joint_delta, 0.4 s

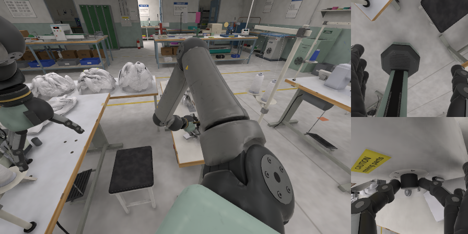R joints -54 140 -2 112 -73 -20 32, 352 -666 880, -13 -83 -54, -51 52 -69, 26, tips 0 -23 145, 23 83 143, 0 21 147, -23 79 145. L joints 134 -15 -124 60 -74 59 -109, 553 -89 1105, 0 0 -100, 0 -100 0, 126, tips 0 76 145, 23 -74 147, 0 -74 147, -23 -74 147. Torso joints 666. Camera 104 -75 1406, 45 -66 -60, -82 -57 0

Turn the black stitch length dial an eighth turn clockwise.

R512515515512483521510519t500490499i500511492m500512499r500513492
